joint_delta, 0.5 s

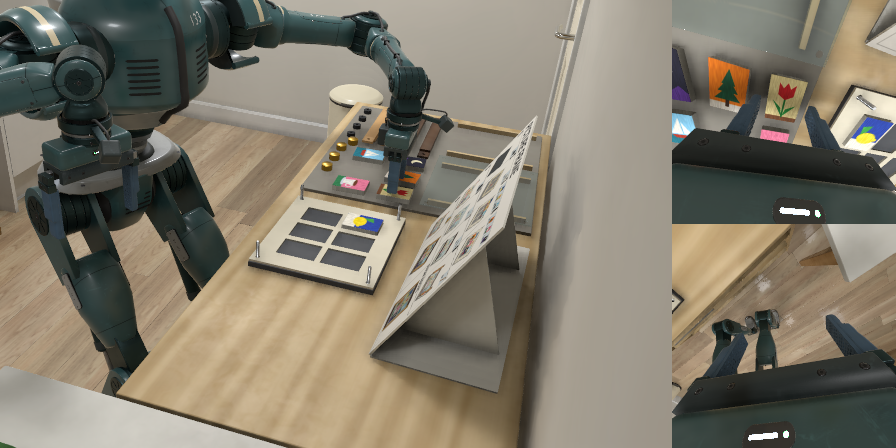R joints 87 76 -69 130 -80 104 -126, 327 -302 975, 0 -1 -100, 0 -100 1, 110. L joints 68 69 -73 110 81 -89 64, 416 334 846, 0 0 -100, 41 -91 0, 63. Torso joints 330. Base. Camera 1136 -782 1504, -53 68 -51, 76 64 7

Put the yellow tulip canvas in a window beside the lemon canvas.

L478492491489481526503500 B500500500
